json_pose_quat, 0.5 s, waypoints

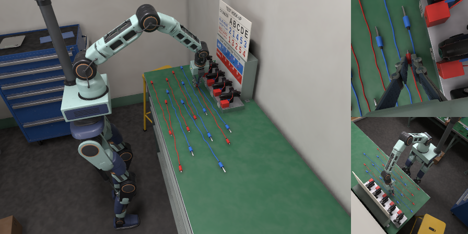R 611 147 898, 0 34 -94, 100 1 0, 11. Base. Camera 218 -1159 1772, 14 76 -64, 97 -23 -6
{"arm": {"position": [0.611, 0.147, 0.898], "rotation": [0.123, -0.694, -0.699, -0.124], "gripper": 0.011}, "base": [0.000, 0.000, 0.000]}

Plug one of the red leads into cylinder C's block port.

{"arm": {"position": [0.609, 0.216, 0.933], "rotation": [0.097, -0.820, -0.545, -0.143], "gripper": 0.000}}
